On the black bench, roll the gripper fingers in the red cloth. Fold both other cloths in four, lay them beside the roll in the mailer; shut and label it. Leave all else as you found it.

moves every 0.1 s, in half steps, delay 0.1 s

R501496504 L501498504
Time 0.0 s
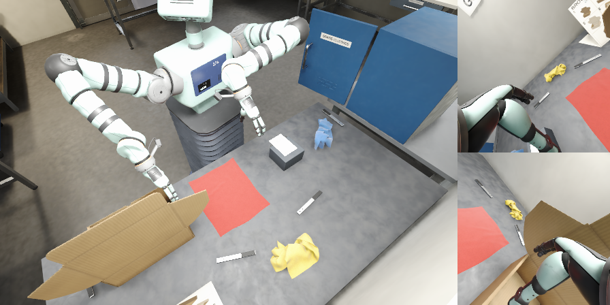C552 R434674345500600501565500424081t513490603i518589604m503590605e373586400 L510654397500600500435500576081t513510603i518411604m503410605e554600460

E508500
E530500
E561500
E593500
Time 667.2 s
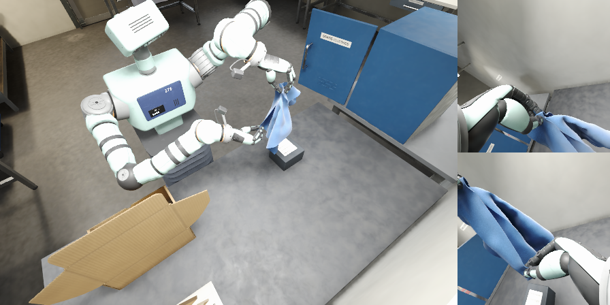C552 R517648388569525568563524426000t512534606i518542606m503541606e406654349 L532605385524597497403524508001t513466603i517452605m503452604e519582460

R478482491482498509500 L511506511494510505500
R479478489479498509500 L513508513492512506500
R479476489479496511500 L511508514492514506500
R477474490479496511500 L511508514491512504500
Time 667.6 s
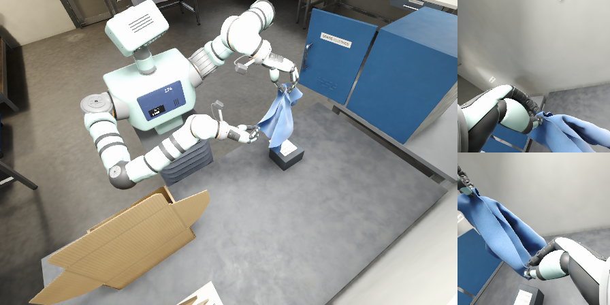C552 R513645385566539564563518424000t512534606i518542606m503541605e404644346 L535607387520597490404521516001t513466603i517452605m503452604e525587467

R479474489479498511500 L511510514491512504500
R480474490479498511500 L508512514492512506500
R481472489479496511500 L507512512492512506500
R483472491479496511500 L507512512492514506500
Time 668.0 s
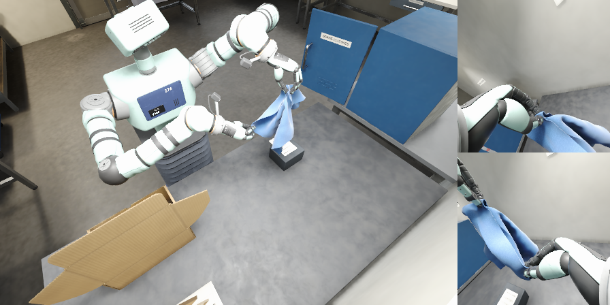C552 R509641383561553559563512423000t512534606i518542606m503541605e403636344 L537610390515597483404519522001t513466603i517452605m503452604e528592472

R483472491477498510500 L507512512492514506500
R484470492477498510500 L504514512492512506500
R484470492479498511500 L503514510490512507500
R487470493479496511500 L503514510490514507500
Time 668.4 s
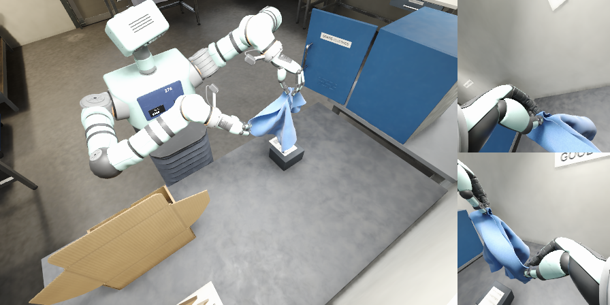C552 R505635380554569548564503423000t512534605i518543606m503541605e402624345 L540614392508596474407516532001t513466603i517452605m503452604e532598482

R488470494479496511500 L500516510492514506500
R490470493479498511500 L500516510492512506500
R490468493479498511500 L499516508492512506500
R491468494477498510500 L499516508492512506500
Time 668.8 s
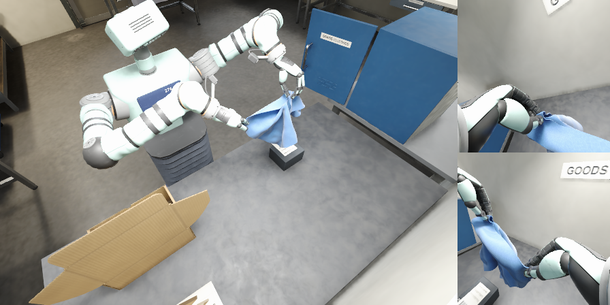C552 R503630378547580537566496425000t511534605i518543606m503541605e403615347 L540618394501595468409514540001t513466603i517452605m503452604e533603489

R492468496477498510500 L496516508492514506500
R495468496479498511500 L496516508491514504500
R496468498479496511500 L493518508492512506500
R496468498477496510500 L492518506490512507500
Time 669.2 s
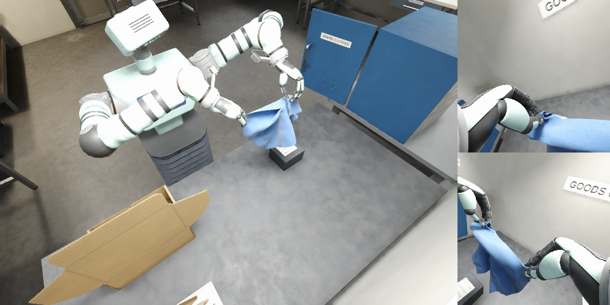C552 R502623376539589524568489428000t511535605i518543606m503541605e405607351 L540623395493592462413513548001t513466603i517452605m503452604e532606496

R498468497477498510500 L491518504490514507500
R499470498479498511500 L491518504492514506500
R500470500479498511500 L491518504492512506500
R501470502477498510500 L488518504492512506500
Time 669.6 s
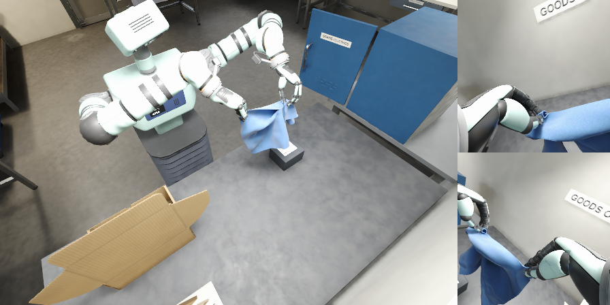C552 R502617375530595509571484432000t511535605i518543606m503541605e408600357 L538628396485589457418512556001t513466603i517452605m503452604e531608501

R503468500477498510500 L487518503492512506500
R503468500477498510500 L486516501491514504500
R504470502477498510500 L483516501491514504500
R505472504479496511500 L483516501492512506500
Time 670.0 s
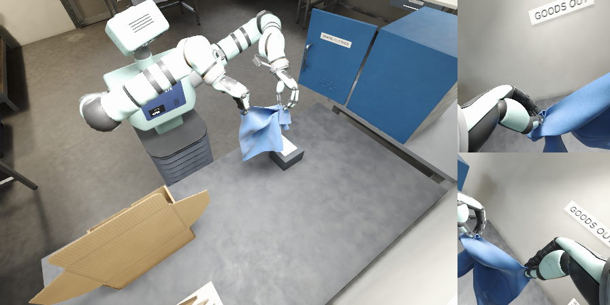C552 R504612375524597495573479436000t511535605i518543606m503541605e410596362 L536632396477586454423513562001t513466603i517452605m503452604e530610504

R505474504482498509500 L484514499492510506500
R505480504485498507500 L487510500494508505500
R504484502488498504500 L487506500495508504500
R501488502491500502500 L489504499
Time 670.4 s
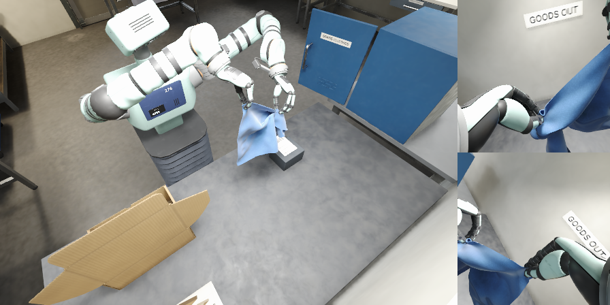C552 R506607375517597481577475440000t511535605i518543606m503541605e414592368 L533635396470582451427513567001t514466603i517452605m503452604e529611507

R498492501496500501500 Lm500501500
L496498501500502500500
hold
L496496501
